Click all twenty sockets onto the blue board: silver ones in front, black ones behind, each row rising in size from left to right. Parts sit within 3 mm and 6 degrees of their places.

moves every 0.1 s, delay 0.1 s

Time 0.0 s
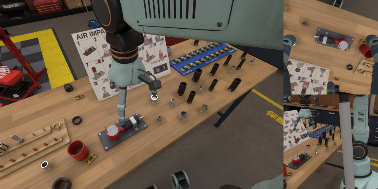C549 R491581317500600499405500468142t500418647i571541647m429541647e550506255

hold
B501498501
B505494505
B511488511
B517481517
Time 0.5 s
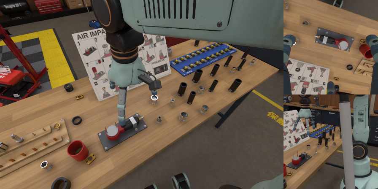C548 R491581317500600500405500468142t500418647i571541647m429541647e550506255

B521476521
B525472524
B528469527
B530467529
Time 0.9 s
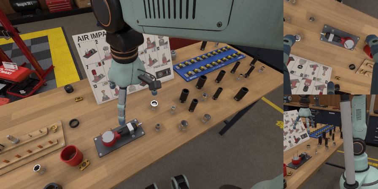C549 R491581317500600500405500468142t500418647i571541647m429541647e549506253

B531466530
B531465530
B530467529
B528470527
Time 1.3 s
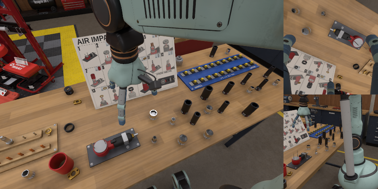C549 R491581317500600500405500468142t500418647i571541647m429541647e549506252

B524474524
B520478520
B515483515
B510488510
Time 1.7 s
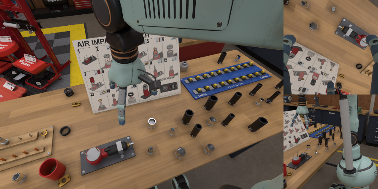C549 R490581317500600499405500468142t500418647i571541647m429541647e549506253

hold
hold
hold
hold
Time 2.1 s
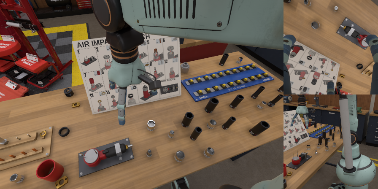C549 R491581317500600499405500468142t500418647i571541647m429541647e550506255

hold
hold
hold
R494502497t500503500i497498500m503498500
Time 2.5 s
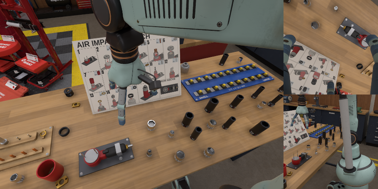C549 R491581317500600499405500468142t500418647i571541647m429541647e550506255

R487505494t500512500i490494500m510494500
R480508491500501500500i490494500m510494500
R474510489500502500500t500510499i491495499m509495499
R470511487500503501500t500507499i491495499m509495499
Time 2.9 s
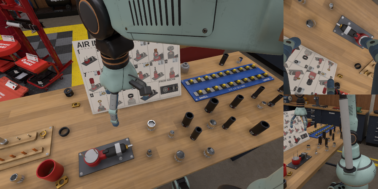C549 R484583314501600500405501469125t500429647i561535647m439535647e549507257

R468512486500505501500t500506500i490495500m510495500
R467512485500508501500t500506500i489494500m511494500
R465512485500509501500t500506500i489494500m511494500
R465513485500509501500t500507500i490494500m510494500
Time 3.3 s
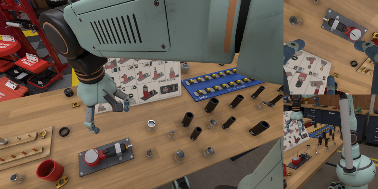C549 R470588308500600500402500478103t500437646i550529647m450529647e543508261

R465513485499510501500t500508500i490494500m510494500
R466513485499510501500t500508500i490494500m510494500
R465513484500510500500t500509500i490494500m510494500
R465513484500510500500t500509500i490494500m510494500
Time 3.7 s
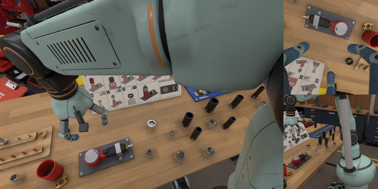C549 R455594301500600500400500493079t500446646i538522647m462522647e533510266

R465513485500510501500t500511500i491495500m509495500
R466513485500509501500t500512500i496497500m504497500
R466513484499509501500t500512500i497498500m503498500
R465513485499510501500t500502500
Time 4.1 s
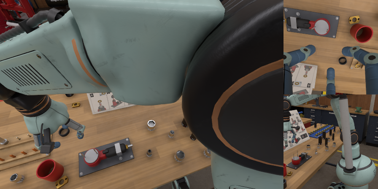C549 R440600294501600500400501508056t500460646i529517647m471517647e521514268

R465513485500510501500t500506499i489494497m511494497
R465513484500510501500t500505500i499500500m501500500
R466513485500510501500t500509498i491495497m509495497
R466513485500510501500t500502500i504503501m496502501
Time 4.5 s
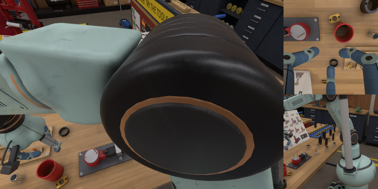C549 R424605287501600500403501523043t500467646i524514646m476514646e508520268

R466513485500510501500t500500501i504502501m496502501
R465513485500510501500
R465513485500509501500
R466514485500507500500
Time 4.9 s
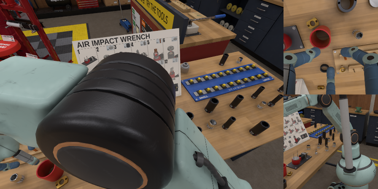C549 R409611281500600500407500537047t500468647i527516646m473516646e495528267

R467515485500506500500
R469517486500504501500
R473518488500502501500
R478517491
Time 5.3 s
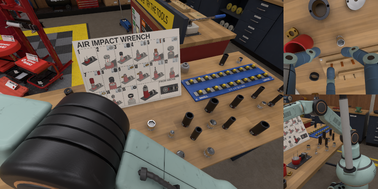C549 R395618275501600500410501545048t500468647i528516646m472516646e482540264

R484516493
R490515496
R495513498
R499508499
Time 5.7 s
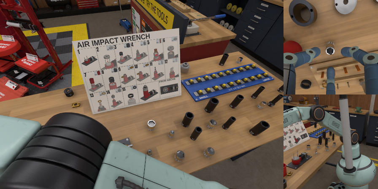C549 R389625272501600500411500545048t500468647i528516646m472516646e475548262

hold
hold
hold
R500509501t500507500i495497500m505497500
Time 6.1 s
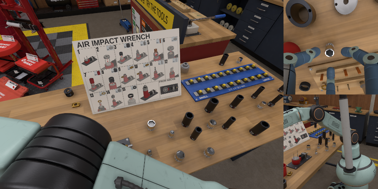C549 R389626272500600500411500545048t500468647i528516646m472516646e474548262

R501519502t500513500i490494500m510494500
R502523502t500513500i490494500m510494500
R501520502t500506500i490494500m510494500
R500512501t500505500i495498500m505497500
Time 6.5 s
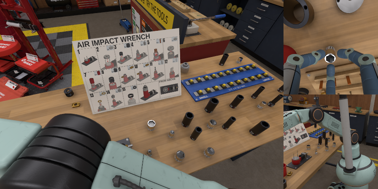C549 R390634272500600500411500545027t500480647i519511647m481511647e474550263

R500505500t500502499i499500499m501500499
R500502500499500501500t500510496i490495495m509495495
Rt500516492i482489489m518490489
R500500500500500500500t500513494i484490491m516491491
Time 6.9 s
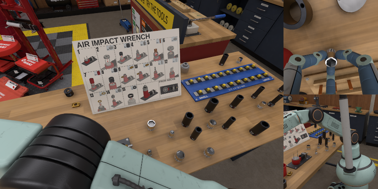C549 R390636273499600499411500545021t500483646i516510646m484509646e473550264

R500500500t500512494i484490491m516491491
hold
Ri486490491
Ri487490492m516493491
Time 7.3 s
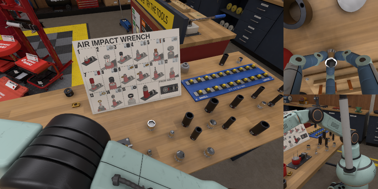C549 R390636273500600500411500545018t500484646i514510645m484508645e473550264

hold
R500498500t500513493i486490491m518492490
R500490500i485489490m519492490
R501479500t500514493i484489490
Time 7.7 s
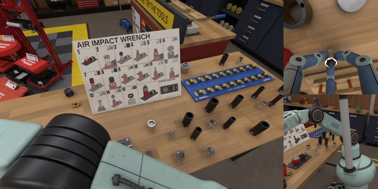C549 R390636273500600500411500545018t500484646i514509645m484508645e474550264

R504465502
R509456505500500499500t500515492i483488489m520491488
R519456512t500517491i481486487m523489486
R529463518t500519490i478485485m525488484
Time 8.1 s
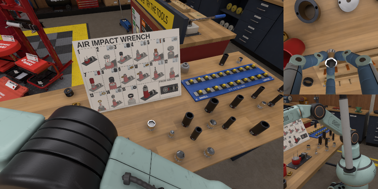C549 R392620274500600500411500545018t500484646i514509645m485509645e477545263

R538475524500500499500t500520489i477484484m526487483
R543487526
R546496528
R546500528
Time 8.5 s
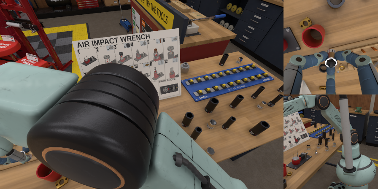C549 R409611285500600500411501545017t500485646i514509645m485508645e491532268

R546501528
R545501528500501499500
R546501528
R547501528
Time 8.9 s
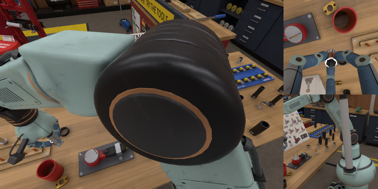C549 R429611297501600499411501545017t500485646i514509645m485508645e506522271

R546502528
R545502528
R546501528m526488484
R547501528
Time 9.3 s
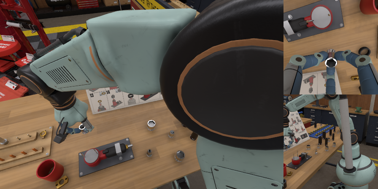C549 R449612309501600499411501546017t500485646i514509645m485508645e519516273

R546502528
R545502528
R545501528
R546501528
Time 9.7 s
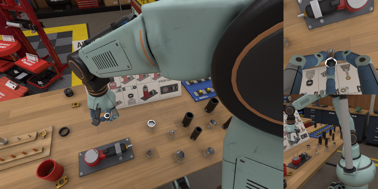C549 R470613321500600499411501546017t500485646i514509645m485508645e530513272

R546501528
R546501529
R546502528
R547502527
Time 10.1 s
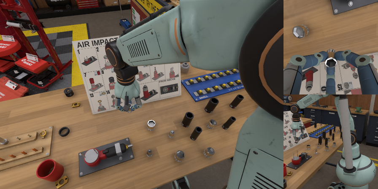C549 R490614333500600499411501546017t500485646i514509645m485508645e536511272

R548501525
R549501525501501498500m526489483
R548501523
R549502523
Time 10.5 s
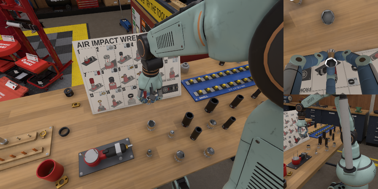C549 R511614344501600499411501546017t500485646i514509645m485509645e539511273

R550502522
R550501521
R550501520
R551502519
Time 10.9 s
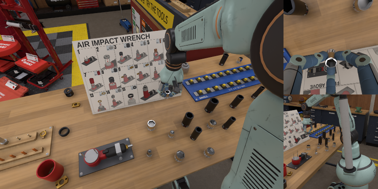C549 R532615353501600499411501546017t500485646i514509645m485509645e542512276

R550502520
R551502520
R550501520
R550502520
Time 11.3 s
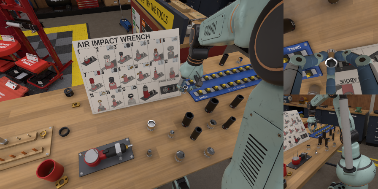C549 R554616361501600499411501546017t500485646i514509645m485509645e546514282

R551502520
R550502520
R550502520500501499500
R551502520
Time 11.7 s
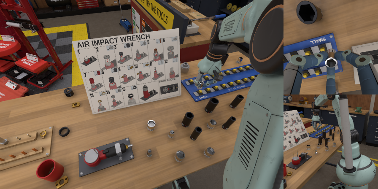C549 R576617370501600499411501546017t500485646i514509645m485509645e553519291

R551502520
R550501519
R551501519
R551502520
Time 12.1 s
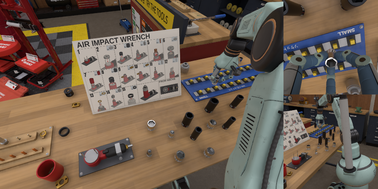C549 R598617378501600499412501547017t500485646i514509645m485509645e563527301

R551503520
R547503518
R528502511
R509501503
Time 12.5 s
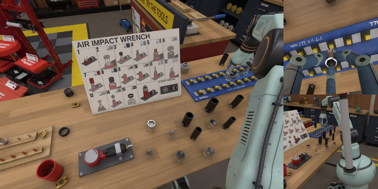C549 R619618386501600499412501547017t500485646i514509645m485509645e576539310

hold
R499499500
R502501502
R516504507
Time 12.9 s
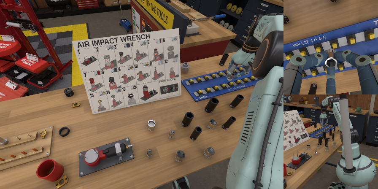C549 R620619386501600499412501547017t500485646i514509645m485509645e577541311

R529507511
R526511510
R514512505
R505507502t499520488m526490483
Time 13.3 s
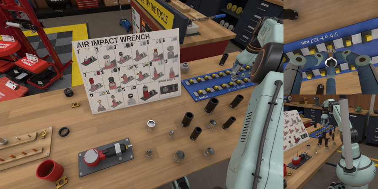C549 R629622390501600499412501547017t500485646i514509645m485509645e583549315

hold
R500500500
hold
R500500500
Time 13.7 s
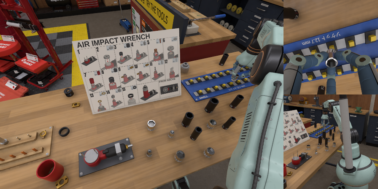C549 R630623390501600499412501547017t500485645i514509645m486510645e585551316

R500502500
R499504499
R499505499499500501500
R500505500
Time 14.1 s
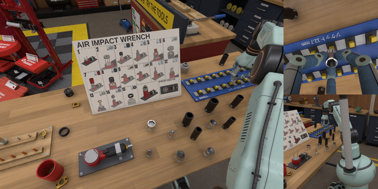C549 R630625390501600499412501547017t500485645i515509645m486510645e585551316

R500505500
R500505499500500501500
R500505499
R500506499
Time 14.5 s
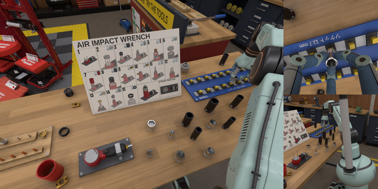C549 R630627390500600499412500547017t500485645i515509645m486510645e585552317

R500505500
R500505500
R500506500
R500507500
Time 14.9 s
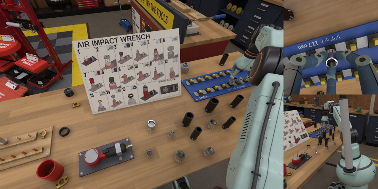C549 R630629390500600499412500547017t500485645i515509645m486510645e585552317

R500508500
R500509500t499519489i476485483m525488484
R500511500
R500512500
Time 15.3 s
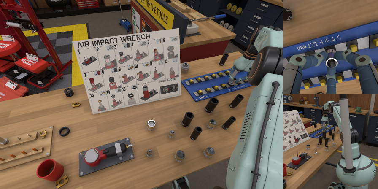C549 R630630390500600499412500547017t500486645i514509645m486510645e586553317

R500511500
R500513500
R500515500m524485484
R500501501
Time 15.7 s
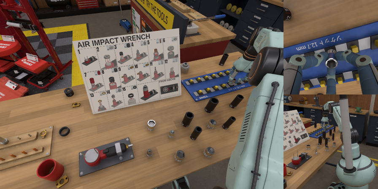C549 R630631390500600499412500547017t500486645i514510644m486510645e586553318

hold
hold
hold
hold
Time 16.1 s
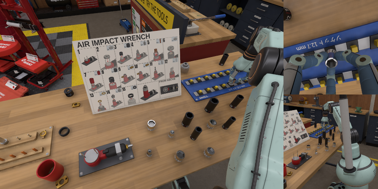C549 R630631390500600499412500547017t500485645i514509645m486509645e586553317

hold
R500500499
R500498499
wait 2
Rt500510495i487492493m513492493
R500497500t500500499i499500500m501500500
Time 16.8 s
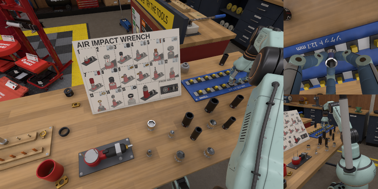C549 R630631389500600499412500547017t500485645i514509645m485509645e585553317

R500490500t500498500i502501500m498501500
R500481498t500496500i503502500m497502500
R499472488t500488501i509505500m491505500
R499470476t500481501i515508501m484508500
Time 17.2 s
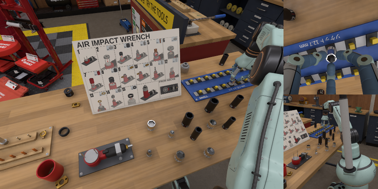C549 R630625389500600499412500547024t500481645i517511645m483511646e585552316

R498477464501501500500m487507501
R498487455
R497494450500500500500
R497498450
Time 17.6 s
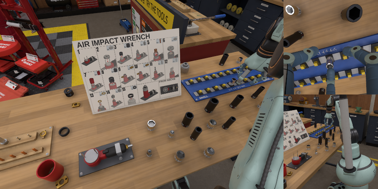C549 R629617372500600500412500548056t500464646i531518646m469518646e580535305

R498500450
R498501450
R498501449
R497500450
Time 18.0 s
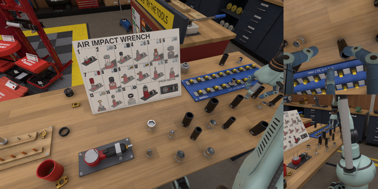C549 R628617350500600501412500548057t500464646i531518646m469518647e574523292

R497500450
R498501451
R498501456
R498500462
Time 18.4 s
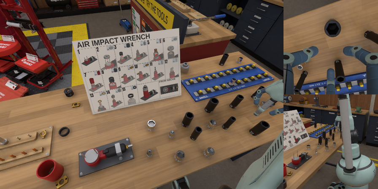C549 R627617329500600501412500548057t500464646i531518646m469518647e567515280

R499500472
R499500481
R500501491
hold
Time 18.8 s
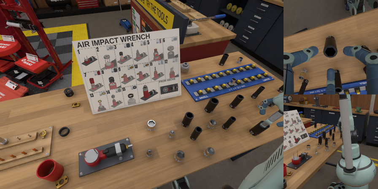C549 R626617318500600500412500548057t500464646i531518646m469518647e564512274

hold
hold
R500508500t500505500i495497500m505497500
R499516500t500511500i490494500m510494500
